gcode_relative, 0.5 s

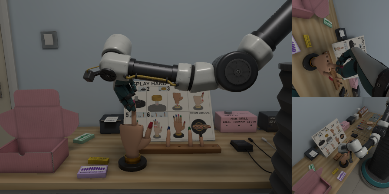R 524 -294 216, -39 -19 -90, 54 -84 -6, 7, tips 16 33 124, 23 53 125, 6 58 126, -9 40 64, -22 39 57. Base. Camera 362 423 387, 15 -97 -18, -99 -15 -2

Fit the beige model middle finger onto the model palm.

G91 G1 X0.2 Y0.3 Z-1.1 A0.0 B0.0 C0.0 S7.0
M100 (thumb) 0.1 -2.1 -0.3
M100 (index) 0.0 1.1 0.0
M100 (middle) 0.1 3.2 1.2
